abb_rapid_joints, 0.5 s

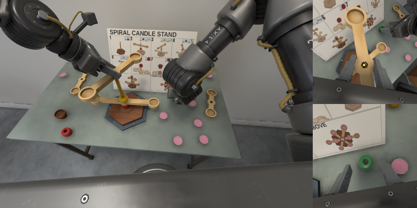R joints 115 1 -129 131 -69 -30 45, 489 -133 803, 57 -8 -82, -14 -99 0, 58. L joints 114 42 -86 132 -63 6 -51, 460 120 990, 29 -49 -82, -86 -51 0, 38. Torso joints 585. Base. Head -4 55. Camera 122 -4 1270, 57 -4 -82, -6 -100 0
T_ROB_R: MoveAbsJ [114.6,0.5,-129.3,131.0,-69.1,-30.2,45.3], vmax, fine, tool0;
T_ROB_R: g_MoveTo 58.5;
T_ROB_L: MoveAbsJ [114.3,42.3,-86.3,131.8,-63.2,6.5,-51.1], vmax, fine, tool0;
T_ROB_L: g_MoveTo 37.6;
Set_torso [585.2];
Set_base [0.0,0.0,0.0];
Set_head [-3.5,55.4];

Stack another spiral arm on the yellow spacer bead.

T_ROB_R: MoveAbsJ [114.1,0.7,-129.6,130.7,-69.0,-30.7,44.9], vmax, fine, tool0;
T_ROB_L: MoveAbsJ [105.5,42.6,-89.0,134.2,-61.3,-3.8,-54.4], vmax, fine, tool0;
T_ROB_L: g_MoveTo 28.0;
Set_base [-0.1,0.0,0.0];
Set_head [-3.3,55.3];
